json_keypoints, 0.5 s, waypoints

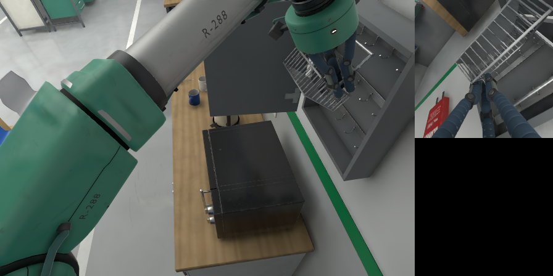R 733 478 1705, 48 -3 -88, 5 100 -1, 11. Camera 437 89 2034, 1 68 -74, 99 -11 -9
{"arm": {"points": [675.7, 481.7, 1810.2, 732.2, 462.2, 1705.0, 733.7, 493.2, 1704.7]}}

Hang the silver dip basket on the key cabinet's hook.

{"arm": {"points": [716.7, 482.0, 1807.6, 772.8, 468.1, 1701.9, 773.8, 488.0, 1701.7]}}
